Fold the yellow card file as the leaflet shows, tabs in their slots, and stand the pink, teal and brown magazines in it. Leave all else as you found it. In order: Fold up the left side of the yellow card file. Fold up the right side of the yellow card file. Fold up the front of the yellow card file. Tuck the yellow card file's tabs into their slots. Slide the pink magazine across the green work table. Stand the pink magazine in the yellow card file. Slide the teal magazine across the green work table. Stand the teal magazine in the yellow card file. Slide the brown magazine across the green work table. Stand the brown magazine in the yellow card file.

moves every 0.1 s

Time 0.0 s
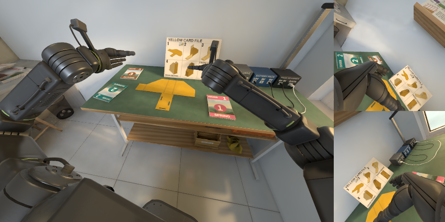C545 R538549364452526584587527542081t513490603i518589604m503590605r489590602l476588586e594560276 L467532359580512559560477423081t513510603i518411604m503411605r489410602l476412586e391564288 E522544

R501499499 L500499498
R500498499 L501498498
R500495498e499496500 L501495499e500495500
R500490498e500491500 L501490499e500490500
R501484498e500485500 L500484498e500485500
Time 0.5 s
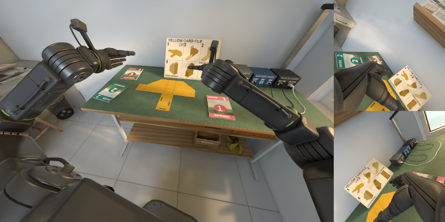C545 R538549364452526584587527542081t513490603i518589604m503590605r489590602l476588586e594561276 L467532359580512559560477423081t513510603i518411604m503411605r489410602l476412586e391564288 E522544

R501479498e500480500 L500479498e500479500
R501473499e499475501 L500473498e499473500
R500469499e498473501 L500468499e498466500
R500470499e499474501 L501470498e499468500
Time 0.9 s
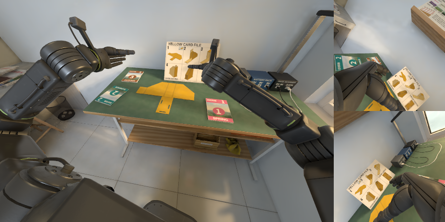C545 R538548364452526584587527542081t513490603i518589604m503590605r489590602l476588586e594560277 L467531359580512559560477423081t513510603i518411604m503411605r489410602l476412586e390562288 E522544

R500472498e499475501 L501472498e499471500
R501475498e500477500 L501476498e500476500
R501475498e500476500 L500475499e500476500
R501476499e500476500 L500475499e500476500
